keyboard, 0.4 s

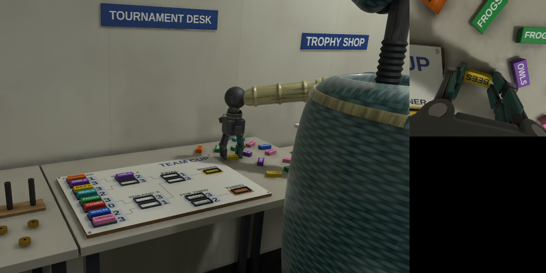R 136 531 1516, 0 100 0, 95 0 32, 55. Base. Camera 545, 2 29 96, 100 -5 0

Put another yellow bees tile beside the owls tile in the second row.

> a5 r35 s5 e3 x11
